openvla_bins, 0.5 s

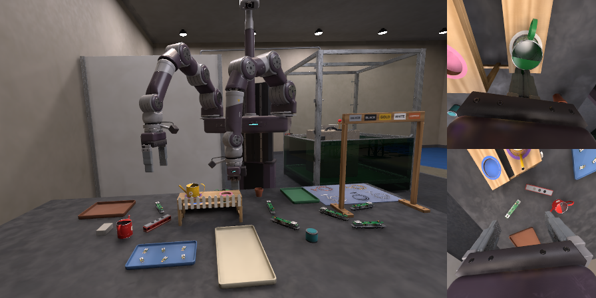R -246 61 779, 5 99 14, -20 14 -97, 94. L 50 184 847, 6 99 12, 12 -13 98, 5. Base. Camera 352, -3 -99 -13

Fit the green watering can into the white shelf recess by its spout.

128 128 128 128 128 128 255 128 128 128 128 128 128 76 128 128 128
